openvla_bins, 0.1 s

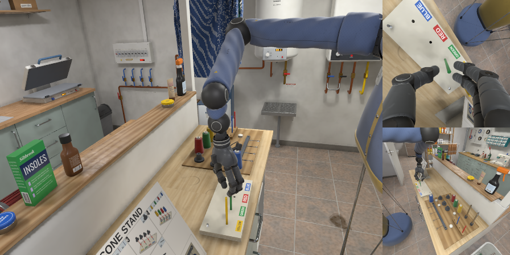R 140 225 1003, 17 92 35, 48 23 -85, 31, tips 0 -27 176, 15 26 178, -15 26 178. Base. Camera 1600, -7 -92 -39

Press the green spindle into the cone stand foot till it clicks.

129 121 124 128 128 128 52 128 128 128 128 128 128 128 128 128 128 128 128
